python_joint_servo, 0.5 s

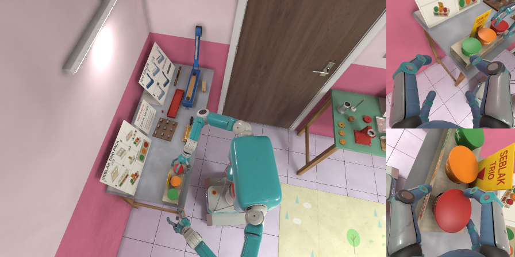R joints 52 45 -43 121 57 -73 107, 468 -85 69, 39 50 -77, 82 -57 5, 89, tips 0 -51 123, 39 0 123, 0 51 125, -98 0 106. L joints 82 91 -79 123 -78 32 -49, 480 241 158, 46 -58 -67, -25 -81 52, 90, tips 0 52 123, 51 0 123, 0 -52 123, -52 0 123. Torso joints 350. Base. Camera 398 407 1625, -2 -46 -89, -100 3 1
right.servo_j([0.911, 0.782, -0.750, 2.116, 0.999, -1.274, 1.875])
right.gripper.move(0.089)
right.move_thumb(0.000, -0.051, 0.123)
right.move_index(0.039, 0.000, 0.123)
right.move_middle(0.000, 0.051, 0.125)
right.move_ring(-0.098, 0.000, 0.106)
left.servo_j([1.439, 1.592, -1.370, 2.148, -1.361, 0.552, -0.857])
left.gripper.move(0.090)
left.move_thumb(0.000, 0.052, 0.123)
left.move_index(0.051, 0.000, 0.123)
left.move_middle(0.000, -0.052, 0.123)
left.move_ring(-0.052, 0.000, 0.123)
torso.move(0.350)
base.move(0.000, 0.000, 0.000)

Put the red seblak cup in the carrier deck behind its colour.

right.servo_j([0.944, 0.801, -0.728, 2.137, 1.042, -1.302, 1.894])
right.gripper.move(0.090)
right.move_middle(0.000, 0.052, 0.123)
right.move_ring(-0.099, 0.000, 0.106)
left.servo_j([1.439, 1.592, -1.370, 2.149, -1.360, 0.553, -0.858])
left.move_index(0.052, 0.000, 0.123)
left.move_ring(-0.052, 0.000, 0.124)
